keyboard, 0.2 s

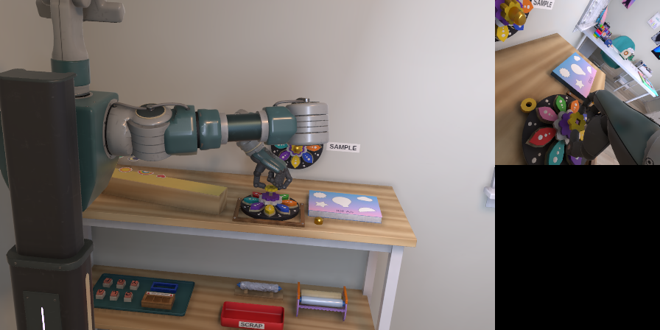R 100 580 1372, 0 100 1, 100 0 -8, 20, tips 17 23 107, 17 69 108, 6 45 63, -10 42 56, -22 42 51. Base. Camera 639, 2 34 94, 100 -5 0

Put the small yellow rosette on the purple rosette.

> d1 f4 s1 x15
